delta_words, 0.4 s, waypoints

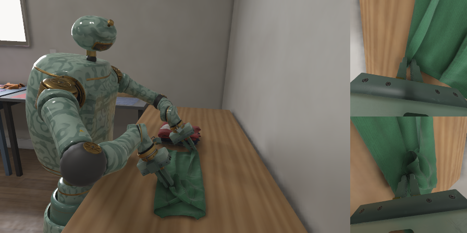R -2 468 690, 55 84 -4, 83 -55 -7, 9. L 106 469 973, 58 82 -5, -81 58 5, 11. Base. Camera 501, 1 30 95, 100 -5 0

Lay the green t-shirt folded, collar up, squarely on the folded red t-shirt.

R left 18 up 21 away 2 tipaway 1 tipleft 9 open 6 L left 41 down 2 away 2 tipaway 2 tipleft 25 open 11 B500500500
